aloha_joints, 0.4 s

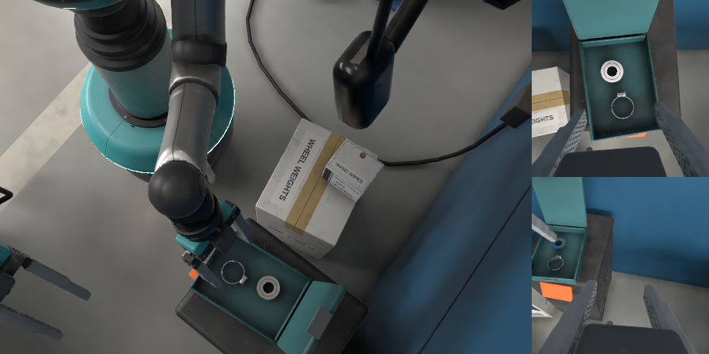R joints 104 46 -136 107 -126 8 -140, 484 -81 734, 47 56 -68, 77 -63 0, 52. L joints 14 -7 -9 106 -19 -103 52, 430 148 642, 31 19 -93, 74 -67 11, 76. Torso joints 75. Camera 516 195 1473, -25 3 -97, 13 99 0
[0.241, -0.119, -0.160, 1.845, -0.332, -1.802, 0.904, 0.95, 1.824, 0.797, -2.379, 1.860, -2.207, 0.133, -2.439, 0.65, 0.075]

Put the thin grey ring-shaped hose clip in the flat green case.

[0.191, -0.106, -0.177, 2.022, -0.352, -1.827, 0.887, 1.00, 1.824, 0.797, -2.378, 1.861, -2.207, 0.135, -2.438, 0.65, 0.075]
